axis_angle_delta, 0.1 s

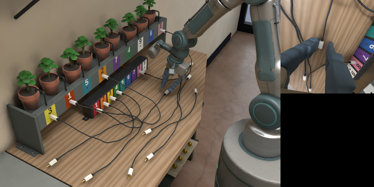R 486 -111 57, 29 0 -96, 96 -4 29, 24. Base. Camera -8 1009 886, 39 -71 -58, -87 -49 1

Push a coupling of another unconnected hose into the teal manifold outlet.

position: -0.1 -0.4 -1.0; rotation: -0.12 0.05 -0.99 5.2
base: 0.0 0.0 0.0
